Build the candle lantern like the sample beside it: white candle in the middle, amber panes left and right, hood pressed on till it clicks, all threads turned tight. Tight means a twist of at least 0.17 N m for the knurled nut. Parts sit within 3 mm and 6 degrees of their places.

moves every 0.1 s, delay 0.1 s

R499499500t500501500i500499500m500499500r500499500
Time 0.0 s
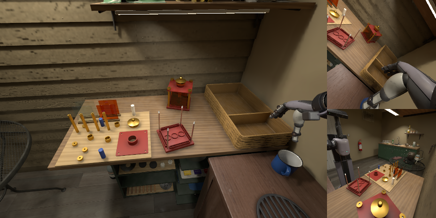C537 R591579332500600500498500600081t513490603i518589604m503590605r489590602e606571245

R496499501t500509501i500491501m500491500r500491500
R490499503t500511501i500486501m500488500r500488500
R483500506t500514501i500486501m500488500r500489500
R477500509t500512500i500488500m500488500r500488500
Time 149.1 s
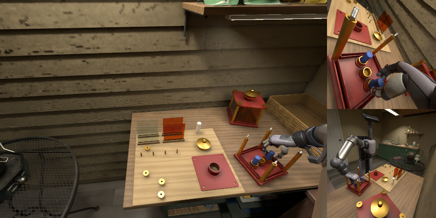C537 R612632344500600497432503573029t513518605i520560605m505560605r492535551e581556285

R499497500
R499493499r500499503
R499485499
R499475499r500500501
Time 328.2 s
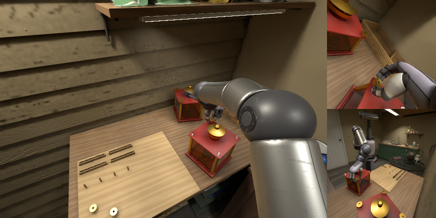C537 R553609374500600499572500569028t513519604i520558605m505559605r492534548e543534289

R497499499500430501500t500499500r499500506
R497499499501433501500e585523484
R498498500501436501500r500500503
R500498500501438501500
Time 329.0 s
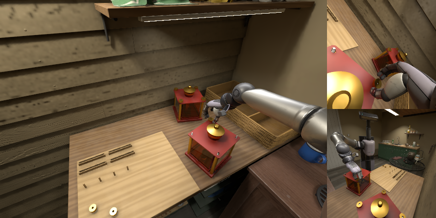C537 R552608374501600499436502576031t513517604i520561605m505562605r492534555e580557286

R498499499502463502500
Ri500496500m500495500
R499499498501496500500t500503500i500496500m500495500
R499499498500513499500t500498500i500496500m500495500
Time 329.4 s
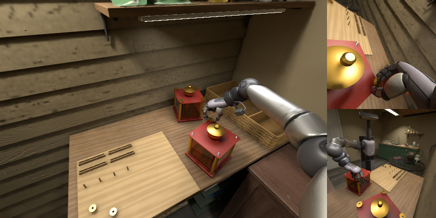C537 R552608374500600501415499552023t513520604i520556605m505556605r491534555e577562291

R499499499499535499500i500496500m500495500
R498499499500553499500i500496500m500495500e516467475
R498499498500561500500i500496500m500500499
R498500498501562500500t500502500i499500500m500498499
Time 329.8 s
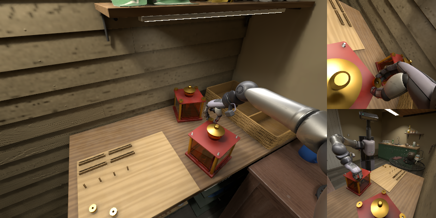C537 R552609374501600499442502581021t513518604i520553605m505552606r491534555e580557286

R498500499501562500500t500507499i499498499m500496498r500500499
R500499499501562499500t501512498i499496499m500493498r500500497
R501498499501565499500t501512497i499495498m500492497e414453508
R503498498501568499500t501510498i499496499m499491497
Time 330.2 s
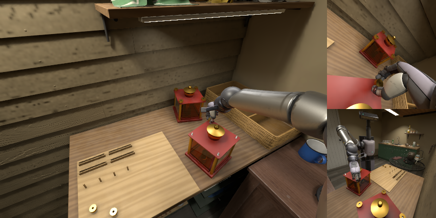C537 R552609374500600498518502598015t513524604i519550605m506554606r491534553e562535284

R503497499501570499500i499495498m499489496r500500498
R502497498501571498500r500500498
R501498498500571498500r500500498
R500498497500569498500t498508498i500496499m499493497
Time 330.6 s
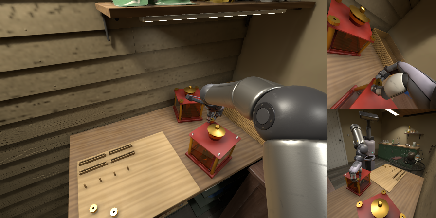C538 R553609375499600500584501555015t515522604i519549604m506551605r492534551e538536291

R498498497500550499500t499504499i500499500m500498499
R497499496500525499500t500501499i500502500m500502500r500500501
R497499497500489500500t500499500i500503500m500503500
R498499497500459500500t500497500i500504500m500503500e516469481
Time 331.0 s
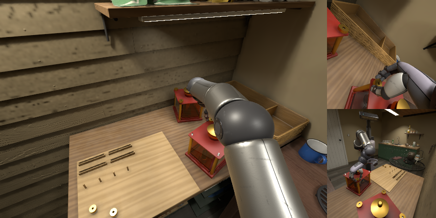C538 R553609374500600500599500516018t515522604i520551605m506553606r492534551e532545296

R498498498500439501500t500496500i500504500m500504500
R498499498500431501500t499495500i500508501m500507500r500500502
R497499499500429501500t498496500r500500503
R496500499500429501500t498500500r500500503
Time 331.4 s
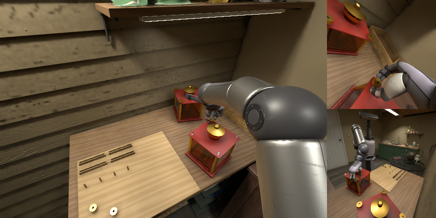C537 R553608374500600499568500573028t514517604i520557605m505559606r492534552e540534290

R496499499500431501500i500502500r500500502e589518484
R498499500501433501500e592540488
R500498500501435501500r500500501
R503497500501436501500
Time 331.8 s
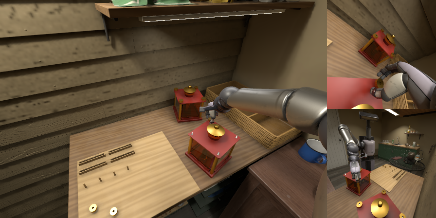C537 R551609374501600499485501599031t513518604i520561605m505561606r492534555e572541283

R503497500501436501500
R503498499501433501500
R501499499501443501500t500504501i500495500m500494500
R499499499501463502500
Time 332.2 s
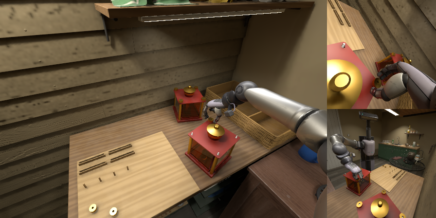C537 R552608374501600499423501564029t513518604i520560605m505560606r491534555e578559288

R498499499501484501500t500505500i500495500m500494500
Rt500506500i500495500m500494500
R499499498500513499500t500501500i500495500m500494500
R499499499500535499500i500494500m500494500
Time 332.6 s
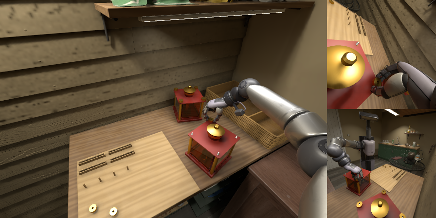C537 R552608374500600500415500553019t513522605i520554606m505553606r491534555e576562291

R499499499500553499500t500504499i500499500m500498499e515466475
R499499498501561500500t501511498i500498499m500497498r500500499
R498500498501562500500t501516496i499497498m499495497r500500497
R498500499501562500500t502516496i499494498m499492497
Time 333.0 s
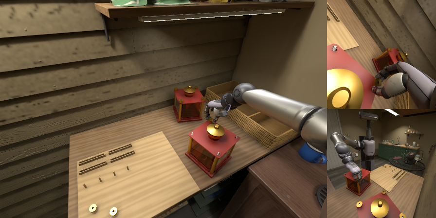C537 R552609374501600499465501594017t511523605i520552605m505553606r491534554e578548283

R498500499500562500500m499491496e434446503
R500499499501565500500t504514496m500491496r500500498
R500499499501568499500t505514496r500500498
R500498500501570498500
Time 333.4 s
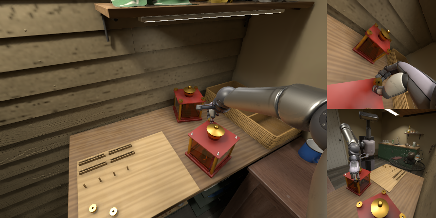C537 R552609374499600499528501596016t511524605i520552605m505553606r492534552e562535284

R499498500501571498500r500500498e435515523
R499499500501571499500t502511497m500492497r500500498
R499499500501569499500t502513496r500501498
R498499499500550499500t502515496r500501498
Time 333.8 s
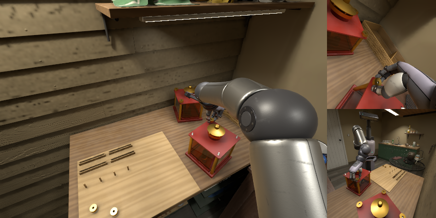C537 R553609374500600500593500536016t513523605i520551605m505552605r492534549e536540294

R497499499500528499500
Rr500501499
hold
Rt503513496i499496498m500493497r500501499
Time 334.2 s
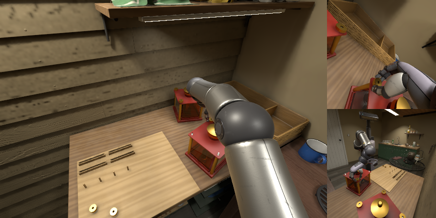C537 R553609374500600500599500513016t512524605i520551605m505552606r491535548e533545297

Rt503510497m500494497
Rt502506499i499498500m500496499
R498499499500499500500t500501500i500499500m500499500
R499499499500489501500t500499500i500501500m500501500r500499501
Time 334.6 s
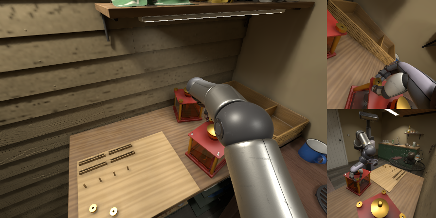C537 R552609374500600500599500513017t512523605i520552606m505553606r491536547e533546297

R499499499499468501500t500497500i500502500m500502500
R499499499500447501500t500496500i500504500m500503499e524462476
R499499498500434500500t500493500i500508500m500507499r500500502
R498499497500430501500t500495500r500499504
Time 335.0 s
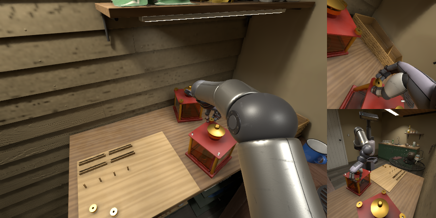C537 R553609374500600499587500549024t512520605i520555606m505556606r491535548e536539293

R497499498500429501500t500498500m500504500r500499505
R497499499500431501500r500499505e582507482
R497499500501433501500t501501500
R499498500501436501500r500500502
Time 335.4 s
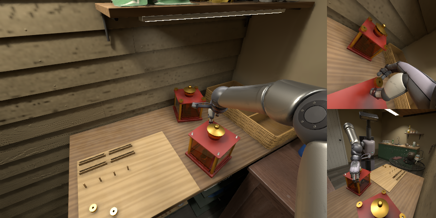C537 R552609374500600498514502599032t512517605i520561605m505561605r492534554e563535284

R501497500501438501500
R503497500501439501500r500500501
R503498500501437501500
R502499499501435501500t500503500i500497500m500497500
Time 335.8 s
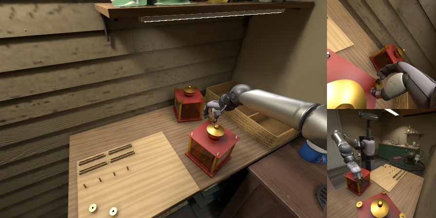C537 R552609374501600499446501584032t513517605i520561605m505561606r492534555e580553285

R501499499501449501500t500506500i500495500m500494500
R499499499501470501500i500495500
Rt500505500i499495500m500494500
R499499498500499500500i499495500m500494500
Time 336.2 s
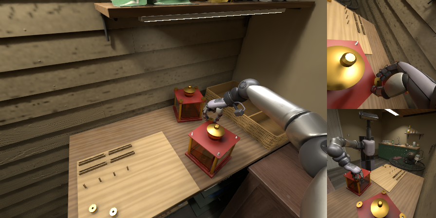C537 R552609374500600500415500553022t513522605i520557605m505556606r492534555e577561290

R499499499500516500500t500500499i500495500m500494500
R499499499500536499500i500494500m500499500
R499499499500552499500t500507498i500498499m500497498e515468475
R498499498501558500500t501513497i499497498m500496497r500500498
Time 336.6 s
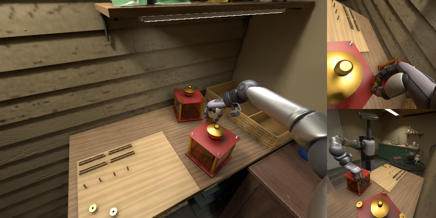C537 R552609374501600499436502576018t512522604i520553606m505553606r492534555e580556286

R497500499501560500500t502516496i499495497m500494497
R497499499501560500500i499494498r500500497
R498499499501561500500t504514497
R499498499501561500500r500500498
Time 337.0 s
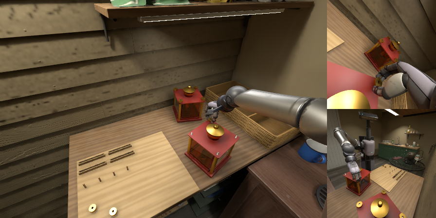C537 R552609374501600499490501599016t510524604i520553605m505553605r492534553e574543283

R499498499501562499500t506513497r500500498e422474512
R499498500501561499500
R498499500501546499500i498493498r500500498
R498499500501527499500
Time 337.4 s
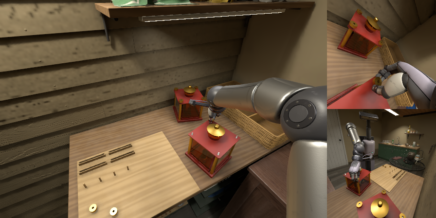C537 R553609374500600499556501583016t512525604i521554605m505553605r492534551e551532286

Rr500501498
R498499500
Rt502511497m500495498r500501498
Rt502509498i499494499m500496499
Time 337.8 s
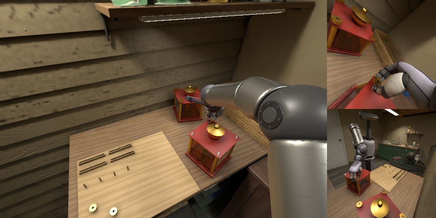C537 R553609374500600500568500573016t513524604i520554605m505553605r492535548e544533288

Rt501505499i500497499m500498499
R498499500500499500500t500501500i500499500m500499500r500500501
R498499500500491500500t500499500i500501500m500501500
R498499500500473500500t500498500i500503500m500502500
R498499499500456501500t501497500i500504500m500504500
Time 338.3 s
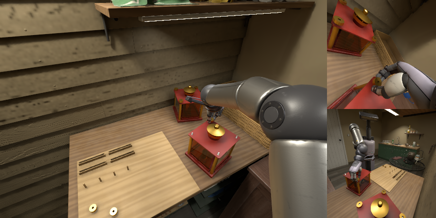C537 R552608374500600500564500576019t512522605i520555606m505554606r492535548e544533288

R498500498500444501500t501494500i500506500m500507500r500499501
R498499498500440501500t500496500m500507499r500499504
R499499499500439500500m500504500r500499505
R500498500501439500500m500501500r500500505
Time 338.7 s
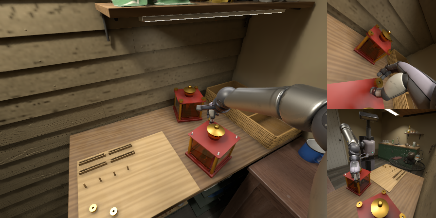C537 R551609374500600499508501600031t513518605i520561606m505561605r492534551e562534284

R502498500501439500500r500500503
R503498500501439501500r500500502
R502498499501439501500
R500499499501446501500t500506500i500494500m500494500
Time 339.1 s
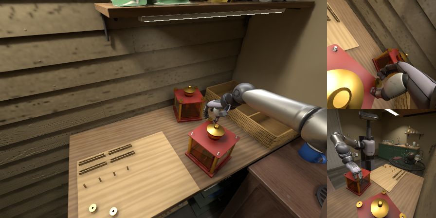C537 R552609374501600499435501576031t513517605i520561606m505561605r492534555e580556286

R498499499501464501500
Rt500506500i500493500m500494500
Rt500505500i500494500m500494500
R499498498500508500500t500504499i500497499m500498499
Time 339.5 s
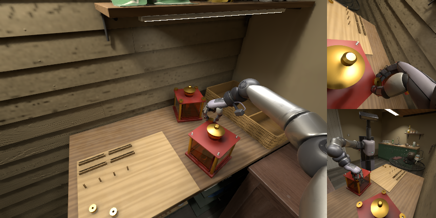C537 R552609374500600500415500552020t513522605i520555606m505555606r492534555e577562290

R499499499500528499500t501512496i499495497m500496497r500500498e517487482
R499499499500546499500t502520493i498491497m499492496
R498499499501557499500t503522492i498490496m499492496r500500497
R497499499501560500500i498488496m500491497
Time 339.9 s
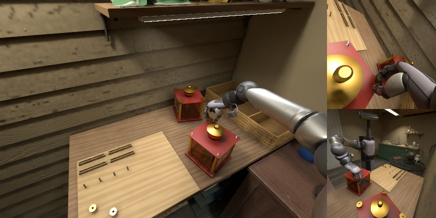C537 R552609374501600499436502577016t512525604i520554605m505553604r492534553e580558287

R497499499501561500500t503521492r500500498
R498499499501561501500r500500498
R499499499501562500500t505521492r500500498
R499498500501562499500
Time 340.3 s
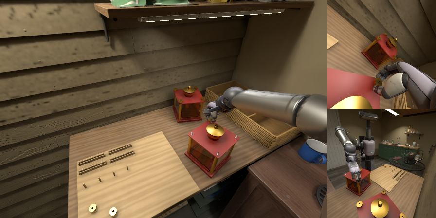C537 R552609374500600499501501600015t510525604i520553605m505553605r492534551e572541283

R499498500501559499500t507521493m499490496r500501498e428483513
R499498500501555499500
R499498500501551499500
R499498499500546499500t505521492r500501498
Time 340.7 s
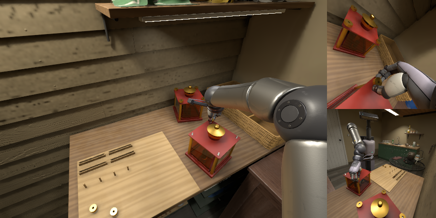C537 R553609374500600500562500578015t512525604i520553605m505552605r492535549e549532287

R498498499500532499500
hold
hold
hold
